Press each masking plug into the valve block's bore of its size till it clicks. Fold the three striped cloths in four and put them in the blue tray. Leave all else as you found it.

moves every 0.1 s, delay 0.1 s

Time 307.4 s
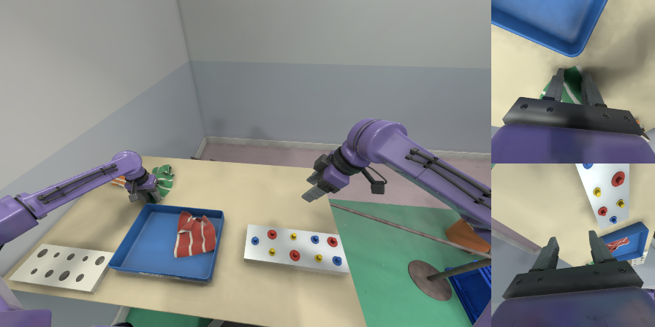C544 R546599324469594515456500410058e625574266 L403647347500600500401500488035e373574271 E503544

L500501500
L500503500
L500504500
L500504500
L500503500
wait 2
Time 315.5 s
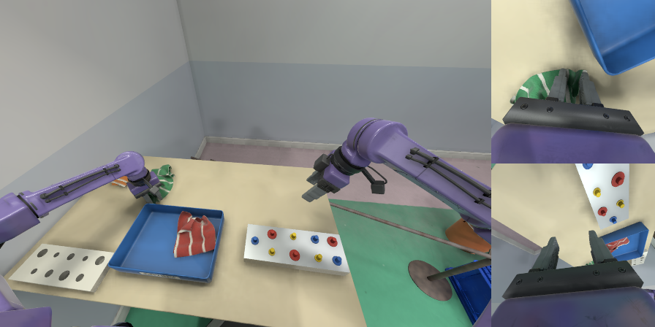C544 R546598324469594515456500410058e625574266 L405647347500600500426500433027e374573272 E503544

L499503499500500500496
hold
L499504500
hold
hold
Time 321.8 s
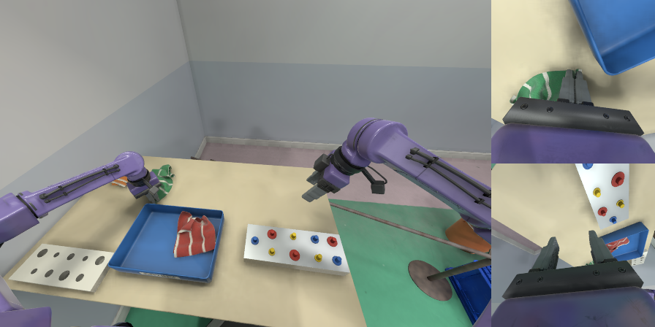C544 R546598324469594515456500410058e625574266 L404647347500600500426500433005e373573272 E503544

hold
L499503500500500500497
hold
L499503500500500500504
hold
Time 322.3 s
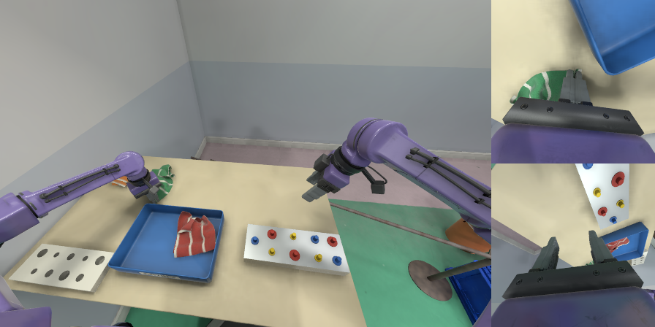C544 R546598324469594515456500410058e625574266 L405647347500600500426500433003e373573272 E503544

L500504500499500500495
hold
hold
hold
L499503499500500500500
hold
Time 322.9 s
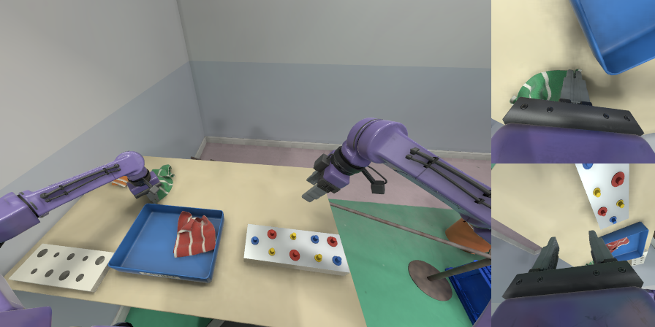C544 R546598324469594515456500410058e625574266 L405647348500600500426500433002e374573272 E503544

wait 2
L500496502500502500500
L500491503500503500500
L501482506500506500500
L502475508499508500500
L504466510499510500500
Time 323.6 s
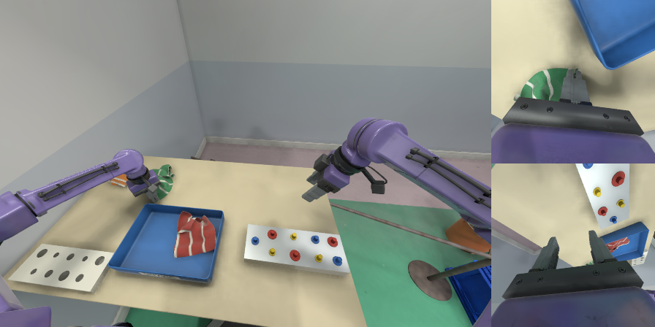C544 R546598324469594515456500410058e625574266 L405645348500600500424500435002e374572272 E503544

L505460512500511500500
L505457512500512500500
L506456511500513500500
L506456510500513500500e507491510
L507456510500513500500e508489510
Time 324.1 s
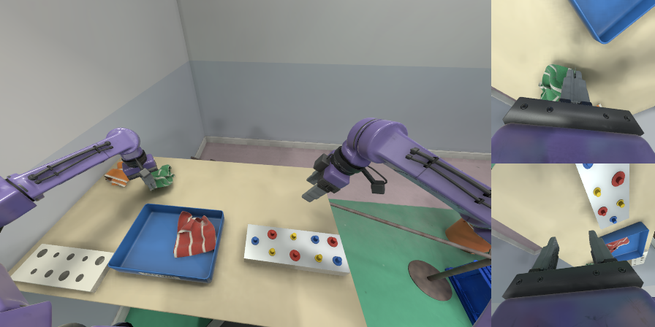C544 R546598324469594515456500410058e625574266 L407627353500600500414500449002e376567275 E503544

L508457510500511500500e509489511
L509457509500510500500
L511457508500509500500
L513457508500509500500
L514457508500508500500
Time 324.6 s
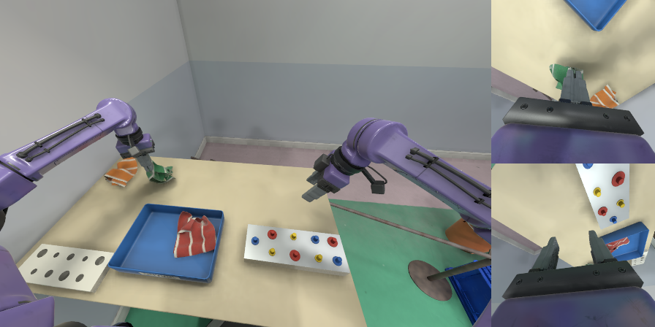C544 R546598324469594515456500410058e625574266 L411607357501600500406500465002e380561279 E503544

L516458507500508500500
L517459506500508500500
L519459506500508500500e518483512
L520460505500509500500
L523461503500509500500
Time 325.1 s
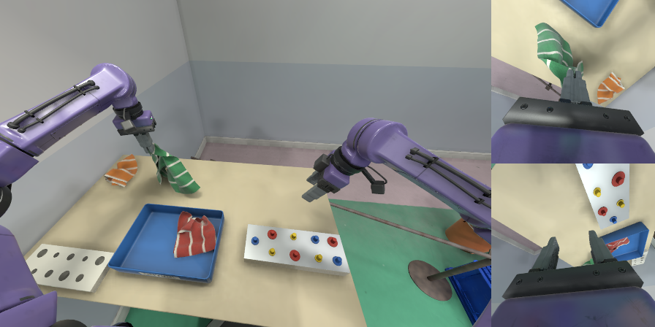C544 R546598324469594515456500410058e625574266 L418588360500600500403500478002e387552285 E503544

L525463501500509500500
L528464499500509500500
L531467498500508500500
L533469496500507500500e522483507
L535472496500505500500e523485506
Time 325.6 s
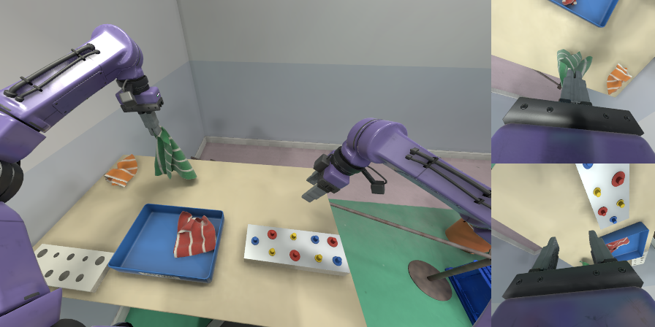C544 R546599324469594515456500410058e625574266 L430571361500600499400500491002e397543288 E503544

L536474495500505500500e523485505
L538476494500505500500e525484504
L539477493500505500500e525485504
L540480493500504500500
L541482492500504500500
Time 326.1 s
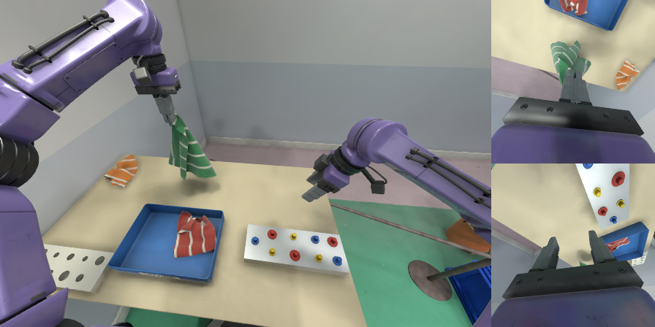C544 R546598324469594515456500410058e625574266 L446559359500600499400500499002e408535291 E503544

L542484492500504500500
L542485491500505499500
L542487490500504499500e526492502
L542489490500504500500e526494502
L538491490500504500500e524495502
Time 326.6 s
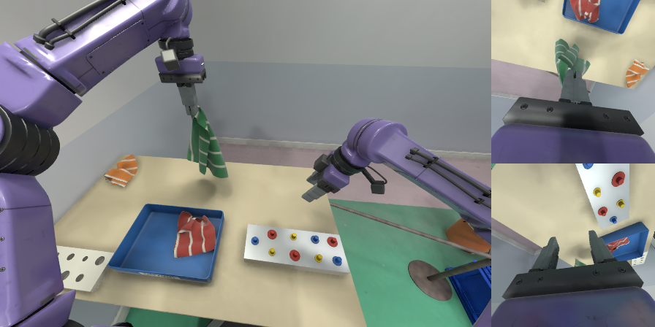C544 R546598324469594515456500410058e625574266 L465552355500600499400500506002e421529292 E503544

L534493491e522495500
L526495493500502499500
L519497494500502500500
L510499497
hold
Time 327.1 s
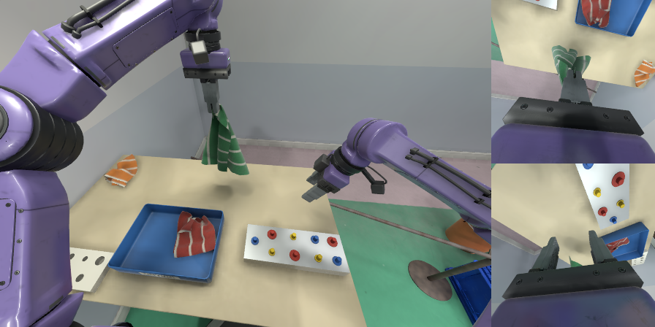C544 R546599324469594515456500410058e625574266 L480549351500600499401500510002e430527292 E503544

hold
hold
hold
hold
hold
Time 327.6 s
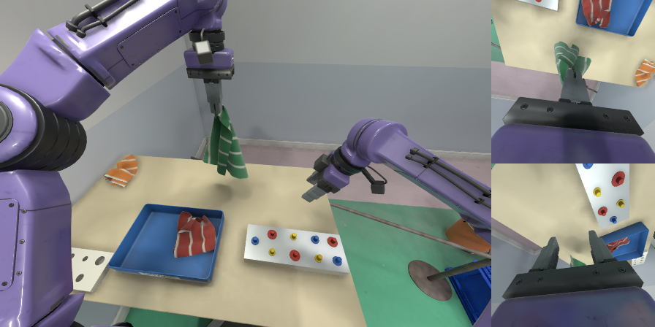C544 R546598324469594515456500410058e625574266 L481549351500600499401500511002e431527292 E503544

hold
hold
hold
hold
hold
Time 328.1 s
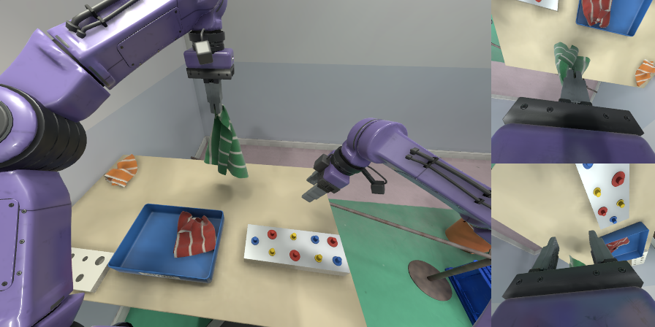C544 R546599324469594515456500410058e625574266 L481549351500600499401500511002e431527292 E503544

hold
hold
hold
hold
hold
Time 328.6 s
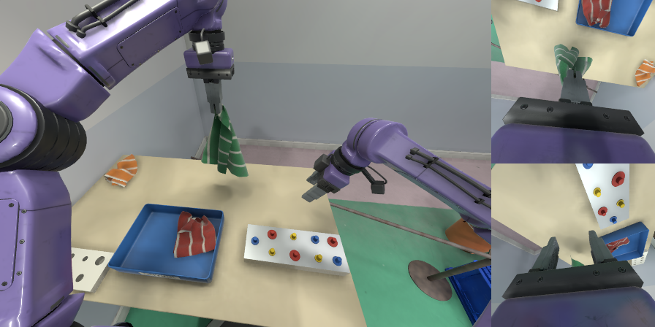C544 R546599324469594515456500410058e625574266 L481549351500600499401500511002e431527292 E503544

hold
hold
hold
hold
hold
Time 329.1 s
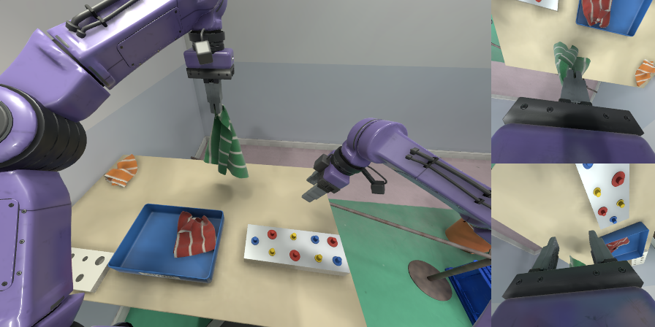C544 R546599324469594515456500410058e625574266 L481549351500600499401500511002e431527292 E503544

hold
hold
hold
hold
hold
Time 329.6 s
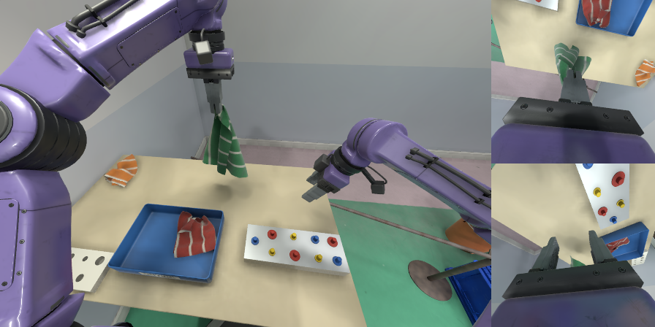C544 R546599324469594515456500410058e625574266 L481549351500600499401500511002e431527292 E503544

hold
hold
hold
hold
hold
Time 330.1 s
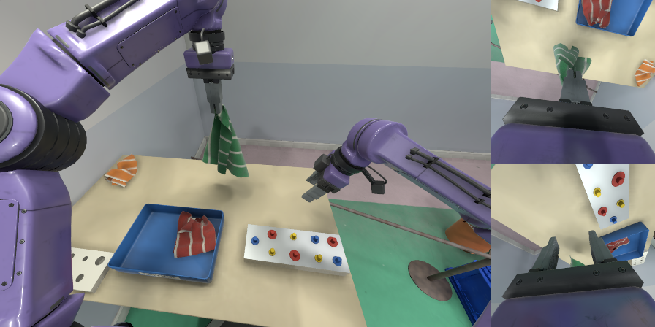C544 R546599324469594515456500410058e625574266 L481549351500600499401500511002e431527292 E503544

hold
hold
hold
hold
hold
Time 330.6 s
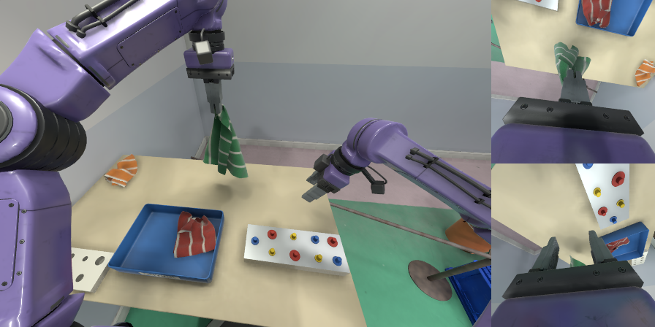C544 R546599324469594515456500410058e625574266 L481549351500600499401500511002e431527292 E503544

hold
hold
hold
R495500498501501502500
R490500496503502505497
R484500494505503508500
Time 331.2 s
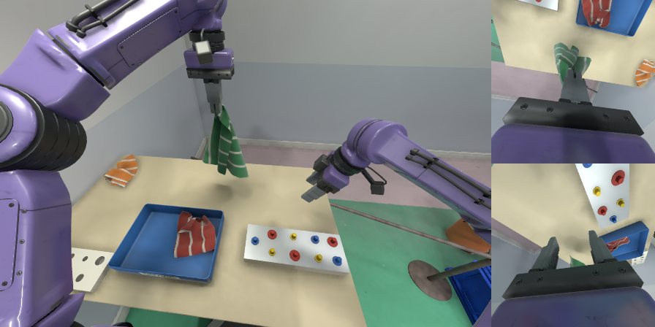C544 R545599324468594516455500411058e625574266 L481549351500600499401500511002e431527292 E503544

R479500494507504510500
R473501494508505512500
R468502495509506514494
R465502497510507515500e503512494
R464501498511507516497
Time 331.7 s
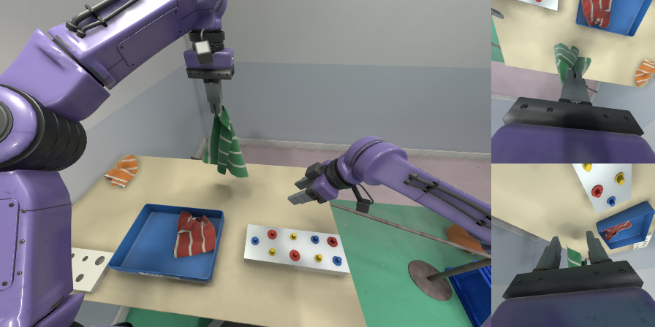C544 R534599321455584529448502415049e627576262 L481549351500600499401500511002e431527292 E503544

R464501500511507516500
R463501502511506516496
R463501504511506516500
R463501505511507517497e491519511
R463501506511507516500e490525514
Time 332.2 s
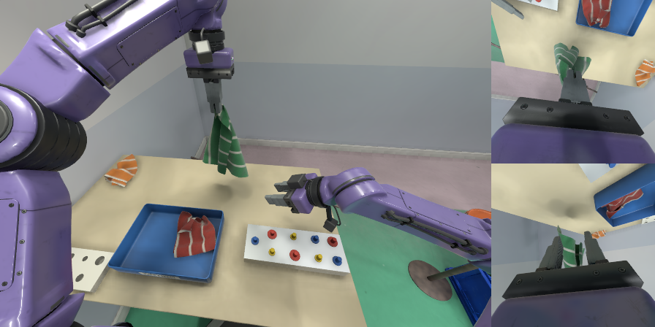C544 R518600322440565548439502421039e626582263 L481549351500600499401500511002e431527292 E503544

R463502507511507516496
R462502512512507515500
R462502519513507514500
R463503526513507513500
R466503531512507513496
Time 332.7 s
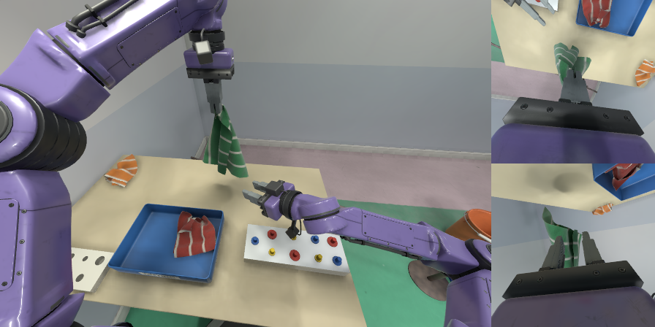C544 R501600328434539564431501428035e618594272 L481549351500600499401500511002e431527292 E503544

R471503531511506511500
R476503528509505509500
R482503522507504507500
R487502516505504505500
R493501509
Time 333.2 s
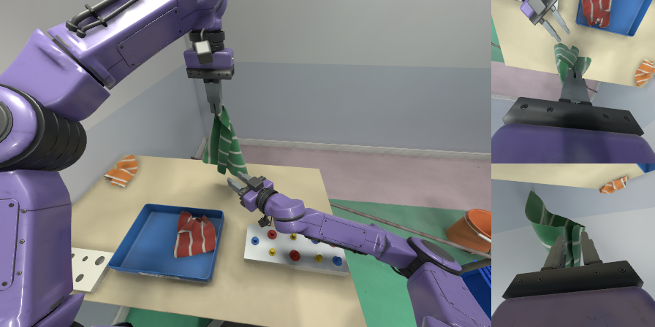C544 R489602340435520573425500434031e605609278 L481549351500600499401500511002e431527292 E503544

hold
hold
hold
R495501504
R491502508500500500497
R486503512
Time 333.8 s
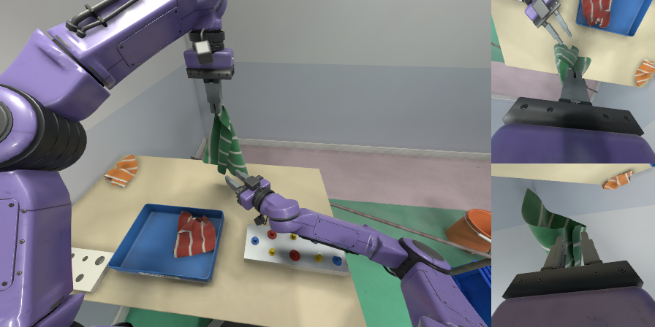C544 R488602342436518575424500435031e601612279 L481549351500600499401500511002e431527292 E503544

R484504514
R484504516e482505509
R485504516
R487503513
R490502510500500500497
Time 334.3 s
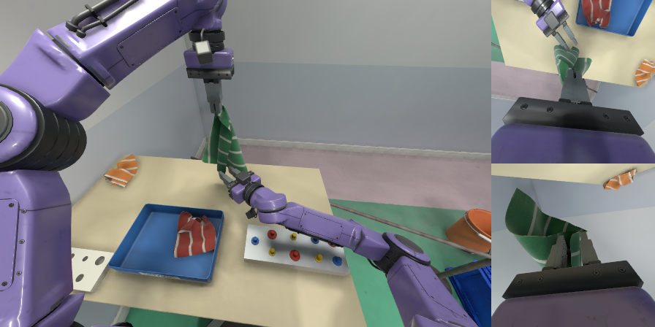C544 R481604348436518575424500435028e594613283 L481549351500600499401500511002e431527292 E503544

R495501506
hold
R500500500
hold
R500500500500500500475
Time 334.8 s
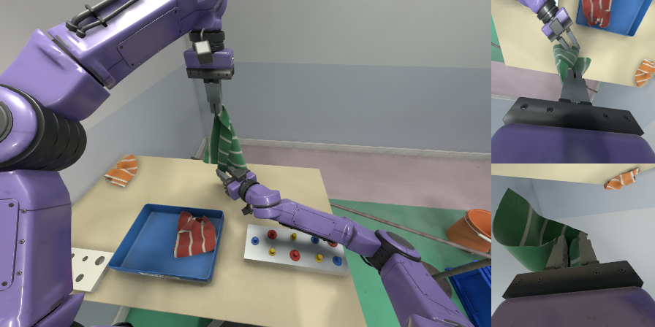C544 R478604351436518575424500435025e591613285 L481549351500600499401500511002e431527292 E503544

hold
hold
hold
hold
hold
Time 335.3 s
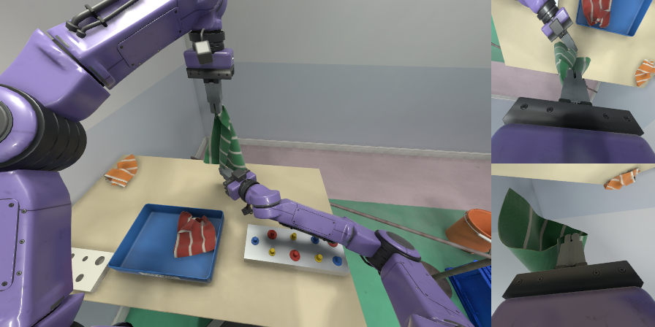C544 R478604351436518575424500435002e591613285 L481549351500600499401500511002e431527292 E503544

hold
hold
hold
hold
hold
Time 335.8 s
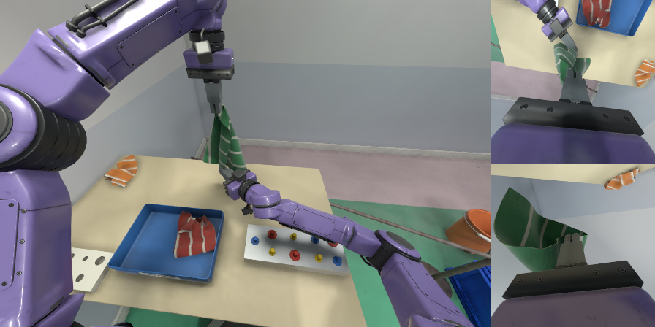C544 R478604351436518575424500435002e591613285 L481549351500600499401500511002e431527292 E503544

R505499499499499499500 L501499499
R511498498498498498500 L501498499
R519496497496497496500 L503497499
R525495496495496494500 L504496499501500499500
R531492495493495492500 L505496499
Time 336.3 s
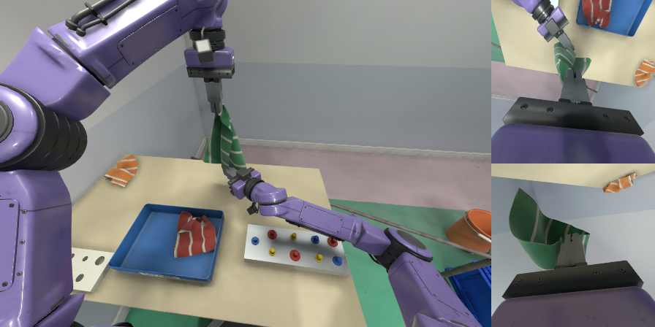C544 R483604350435522573426500433002e595610285 L481548350500600499401500511002e432527292 E503544

R536492494491494490500 L505497498
R538490494490493489500 L506497497
R540490494490493489500e533458486 L506498497
R540488494490493490500 L507498496
R539487493490493489500 L506499496
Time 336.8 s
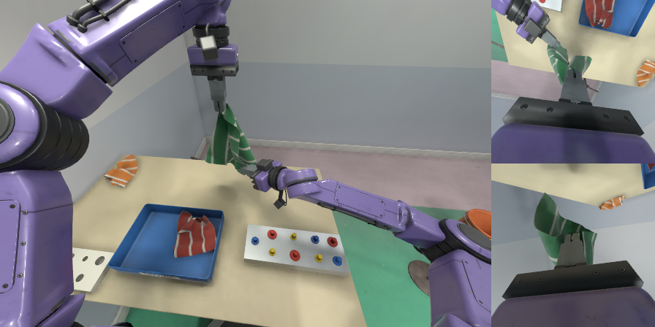C544 R499600348433541562432501426002e611592281 L484547350501600500401501511002e433526291 E503544

R538486493490492488500 L507499496
R537485492490492487500 L507500496
R537484492490491486500e509479490 L507501496
R537484491490490485500 L507502495
R536482491491489485500 L507503494
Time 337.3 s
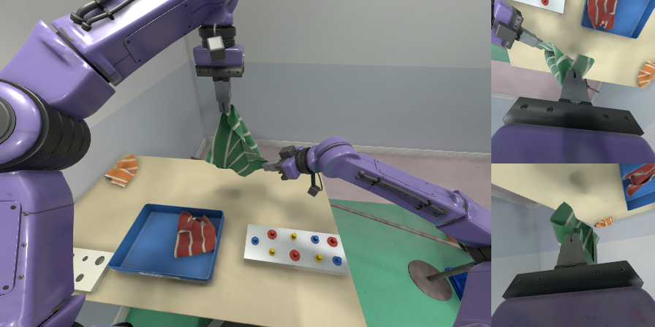C544 R517593344437562547442502419002e619578274 L487547348501600500401501511002e435526291 E503544

R535481491491489485500 L507504493
R534480490491489485500 L508505493e498503501
R533480490491489484500 L508506493
R531481490492489484500 L508508493
R529481491492490484500 L508508492
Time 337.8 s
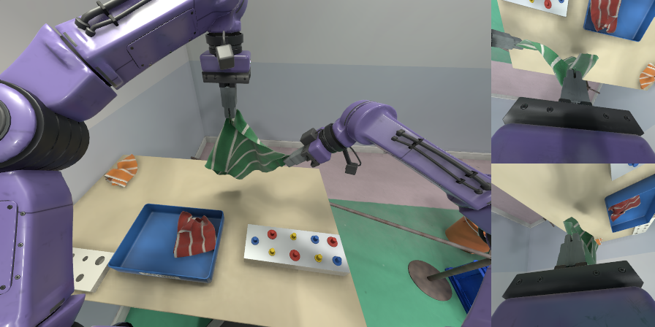C544 R533584340448581527456502410002e620570273 L490549345501600500401501511002e434526291 E503544

R526483491492490483500 L508509492
R524483491493491482500e488480510 L508509492
R522484492494491482500 L508510492
R521485492495492482500 L508512493
R520485492496492481500 L508514493
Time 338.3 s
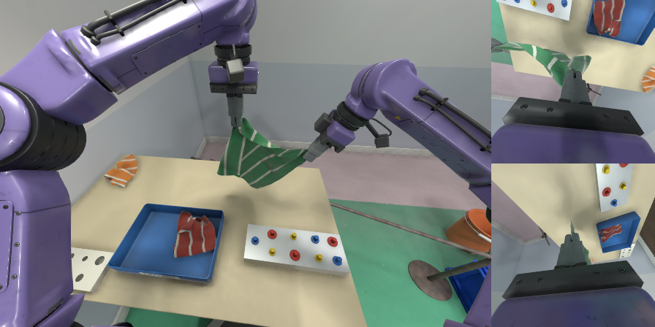C544 R544576336467594511470501405002e617560275 L494553341501600500401501510002e433526291 E503544

R519485491496492481500 L509517492
R518485491496491481500 L509518491
R517486491496492482500 L509519491e495506505
R514487492496493483500 L508518492e495506506
R510489493497494486500 L507517493e496506505
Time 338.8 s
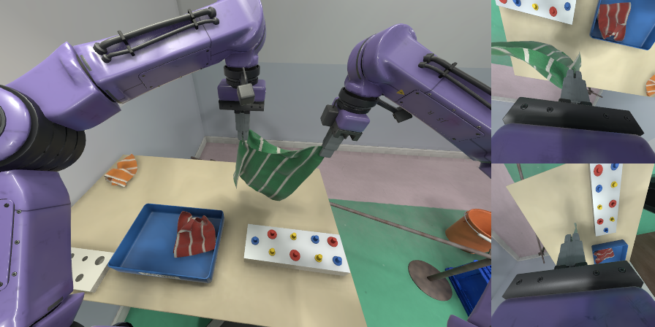C544 R552570332494600503483502401002e611549276 L498561338501600500401500511002e431527292 E503544

R507492494498495489500 L505513495
R505494496498496492500e493484496 L504510496
R503496497e495488496
L501502498
hold
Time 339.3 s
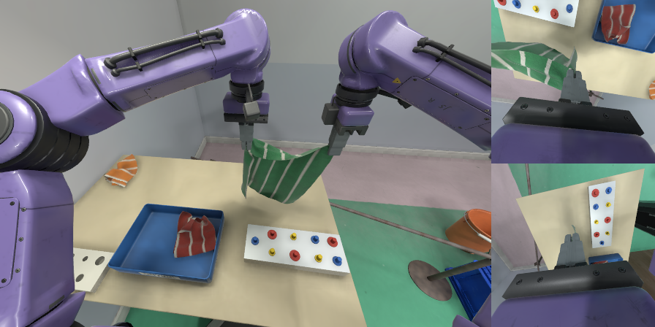C544 R555567330508600499489500401002e607541275 L500566336501600500401501511002e430529294 E503544

hold
hold
hold
hold
hold
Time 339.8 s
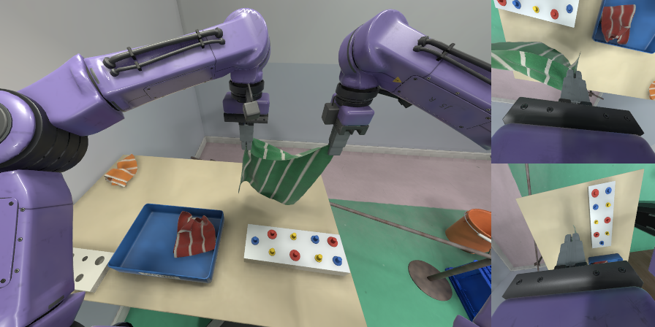C544 R555567329508600499489500401002e607540275 L500566335501600500401501511002e429529293 E503544

hold
hold
hold
hold
hold
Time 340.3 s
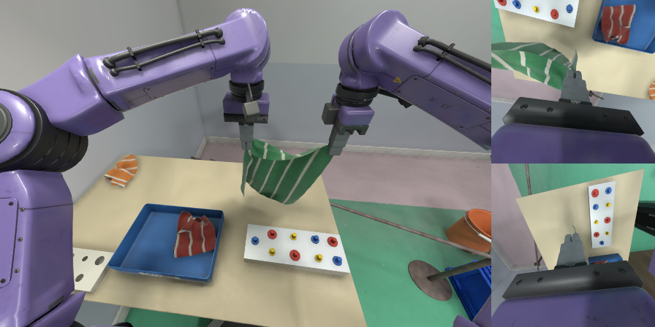C544 R555567329508600499489500401002e607540275 L500566335501600500401501511002e429529293 E503544

hold
hold
hold
hold
hold
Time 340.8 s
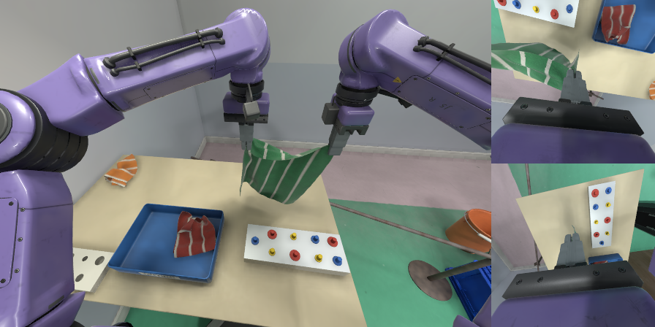C544 R555567329508600499489500401002e607540275 L500566335501600500401501511002e429529293 E503544

hold
hold
hold
hold
hold
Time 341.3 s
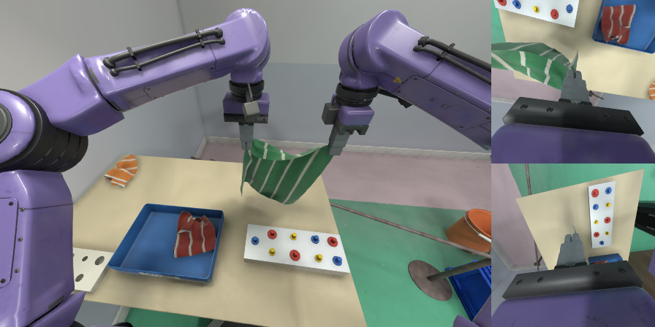C544 R555567329508600499489500401002e607540275 L500566335501600500401501511002e429529293 E503544

hold
hold
hold
hold
hold
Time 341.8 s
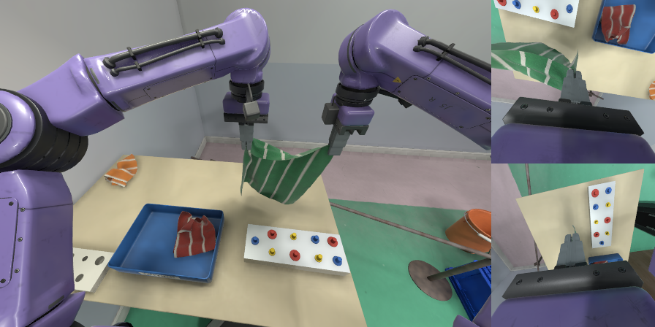C544 R555567329508600499489500401002e607540275 L500566335501600500401501511002e429529293 E503544

hold
hold
R501500500
R503500500
R505500499e502496495
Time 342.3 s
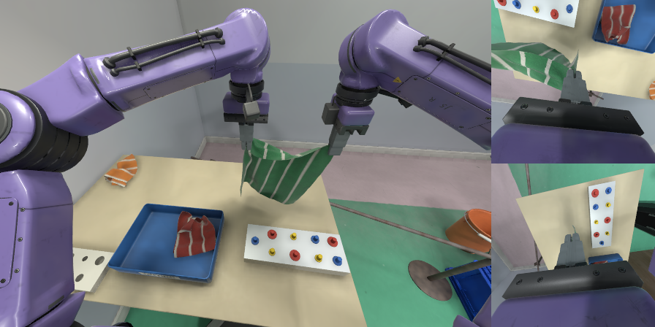C544 R555567330508600499489500401002e607540275 L500566335501600500401501511002e429529293 E503544

R505500499e502495494
R505500499e502496495
R505499499 L500500500
R506500499
R506500500
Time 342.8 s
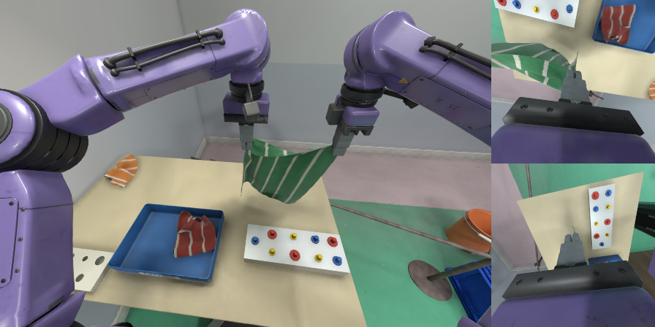C544 R558567329508600499489500401002e608539273 L500566335501600500401501511002e429529293 E503544

R506500500
R505499499
R505499499
R505500499
R505500499
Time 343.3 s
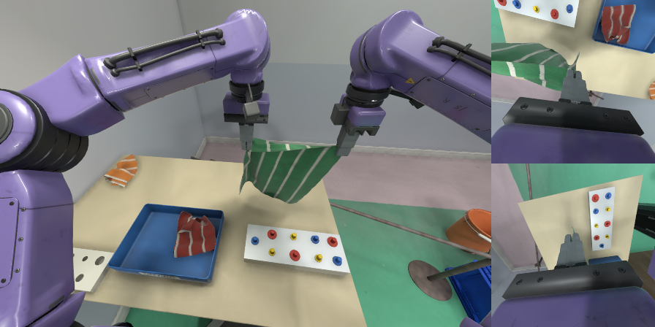C544 R560567329508600499489500401002e610540272 L500567336501600500401501511002e429529294 E503544

R506500499
R506499500
R506499500
R505500500
R500500500 L500500500500500500500
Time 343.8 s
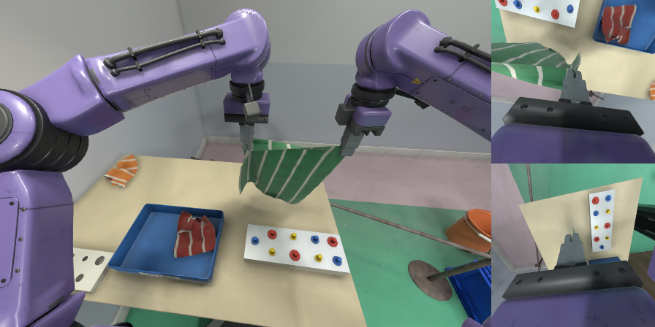C544 R563567329508600499489500401002e611540271 L501566335501600500401501510002e429529294 E503544

hold
hold
hold
hold
hold
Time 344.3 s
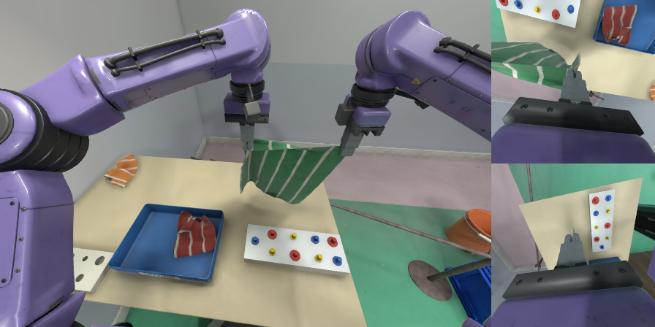C544 R562567329508600499489500401002e611540270 L501566335502600500401502510002e430529294 E503544

hold
hold
hold
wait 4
R499500497 L498502497
R499501493 L498504493
